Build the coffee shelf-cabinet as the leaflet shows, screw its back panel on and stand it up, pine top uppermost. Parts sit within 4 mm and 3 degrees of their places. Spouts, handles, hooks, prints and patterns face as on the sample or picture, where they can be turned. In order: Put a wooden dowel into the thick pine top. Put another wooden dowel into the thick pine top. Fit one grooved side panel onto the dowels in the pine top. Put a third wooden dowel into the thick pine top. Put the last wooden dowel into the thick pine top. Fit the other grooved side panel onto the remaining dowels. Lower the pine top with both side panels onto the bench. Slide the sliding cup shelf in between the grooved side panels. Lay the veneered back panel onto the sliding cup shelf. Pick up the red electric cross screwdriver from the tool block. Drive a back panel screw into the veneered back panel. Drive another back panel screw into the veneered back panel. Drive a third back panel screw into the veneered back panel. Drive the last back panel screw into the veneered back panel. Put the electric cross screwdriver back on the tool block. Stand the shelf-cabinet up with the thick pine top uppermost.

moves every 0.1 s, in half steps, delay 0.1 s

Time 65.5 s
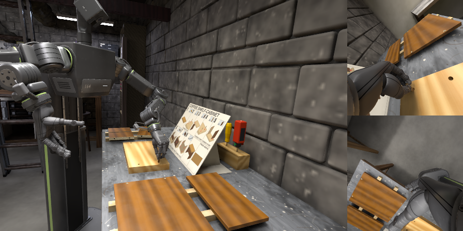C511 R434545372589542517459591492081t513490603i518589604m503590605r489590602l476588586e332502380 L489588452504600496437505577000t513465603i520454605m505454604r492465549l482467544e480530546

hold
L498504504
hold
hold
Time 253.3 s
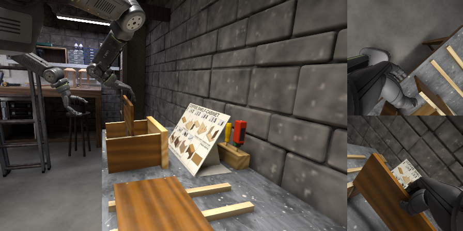C511 R447533477520598506585479548006t513534602i518554605m504551606r490550602l477571592e460449419 L384545498586542529540409514056t513495604i517427606m503426605r489426602l477425592e296465475

hold
hold
hold
R503498495
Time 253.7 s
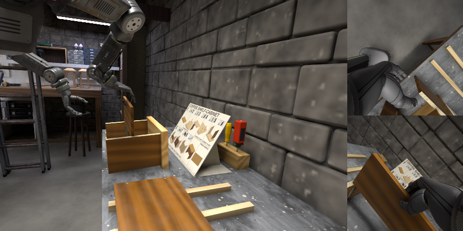C511 R446534477520598506585479548006t513534602i518554605m504551606r490550602l477571592e459450419 L384545498586542529540409514056t513495604i517427606m503426605r489426602l477425592e296465475

R505500494500502500500
hold
hold
hold
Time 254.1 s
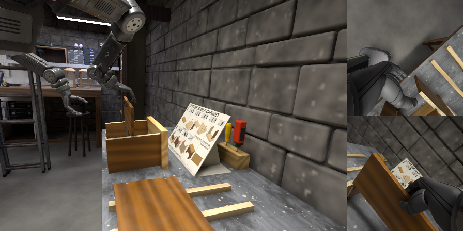C511 R447535477520598506585479548006t513534602i518554605m504551606r490550602l477571592e460450419 L384545498586542529540409514056t513495604i517427606m503426605r489426602l477425592e296465475

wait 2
R498496495501500498500
R498496495500502496500
Re489500508
hold
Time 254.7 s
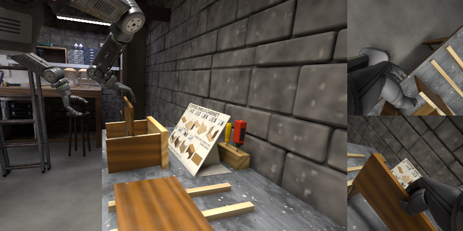C511 R447534477522597506585478547006t513534602i518554605m504551606r490550602l477571592e459450419 L384545498586542529540409514056t513495604i517427606m503426605r489426602l477425592e296465475

hold
hold
hold
R499498497
R498500499498500499500t498525485i500490497
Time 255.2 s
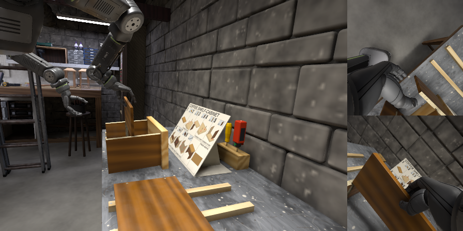C511 R447535477522597506585478547006t513534602i518554605m504551606r490550602l477571592e458450419 L384545498586542529540409514056t513495604i517427606m503426605r489426602l477425592e296465475

hold
R498500499498500499500
R497502501498500499500
R497502501496500498500
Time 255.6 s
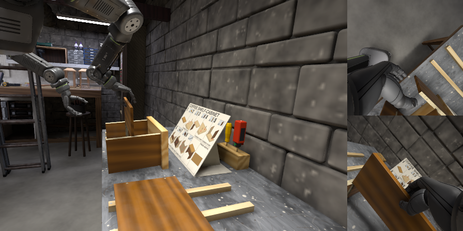C511 R447535477522597505585478547006t513534602i518554605m504551606r490550602l477571592e458451420 L384545498586542529540409514056t513495604i517427606m503426605r489426602l477425592e296465475

R499504502496500498500
R499504502496500498500
R500504500
hold
